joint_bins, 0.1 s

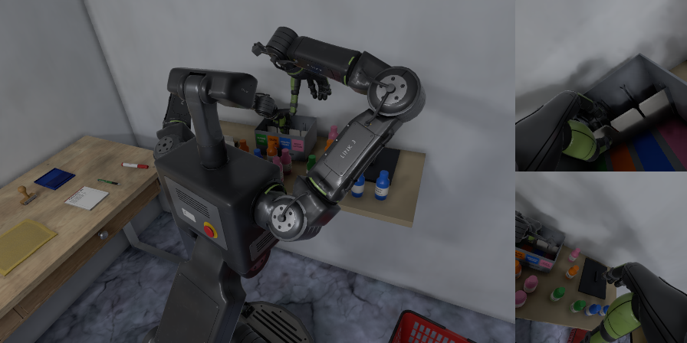R joints 141 23 -88 106 -75 94 -96, 361 -21 363, 0 0 -100, 100 0 0, 96, tips 15 -12 123, 21 106 124, 4 106 125, -13 107 122, -28 104 102. L joints -65 138 49 102 53 -56 95, 590 253 70, 15 2 -99, -94 -31 -15, 11, tips 15 -34 124, 24 -60 125, 6 -61 125, -10 -41 61, -22 -41 55. Torso joints 406. Base. Camera -358 -537 797, 55 58 -60, 66 -74 -10

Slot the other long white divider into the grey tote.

128 128 128 128 128 128 128 255 128 128 128 128 128 128 128 128 128 128 128 128 128 128 128 128 128 128 128 128 128 128 32 128 128 128 128 128 128 128 128 128 128 128 129 128 128 128 128 128 128 128
